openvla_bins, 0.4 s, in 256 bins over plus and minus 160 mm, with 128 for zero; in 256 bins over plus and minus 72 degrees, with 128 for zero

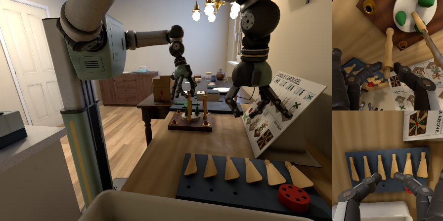R 227 5 478, 8 89 45, 97 3 -23, 21, tips 0 -20 145, 23 100 132, 0 19 147, -23 99 132. L 111 -80 818, 25 97 -4, 84 -20 50, 17, tips 0 18 145, 23 -86 141, 0 -16 147, -23 -86 141. Base. Camera 371, -5 -95 -32

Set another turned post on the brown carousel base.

128 128 128 128 128 128 43 128 128 128 128 128 128 128 128 128 128 128 128 131 130 130 128 128 129 3 128 128 128 128 128 128 128 128 128 128 128 128 128 128 128
